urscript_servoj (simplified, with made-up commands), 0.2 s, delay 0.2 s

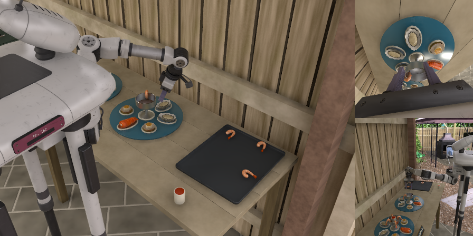R joints -48 112 97 102 81 99 16, 727 53 147, -6 38 -92, -93 -37 -9, 49. Torso joints 660. Base. Camera -340 -847 1051, 64 49 -60, 61 -79 0
servoj([-0.8311, 1.9464, 1.6938, 1.7853, 1.4206, 1.7264, 0.2742])
rq_move(142)
set_torso([0.660])
set_base([0.000, 0.000, 0.0000])

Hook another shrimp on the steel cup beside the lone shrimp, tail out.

servoj([-0.7937, 1.8578, 1.5619, 1.9127, 1.3826, 1.5512, 0.2521])
set_base([0.000, 0.000, 0.0001])
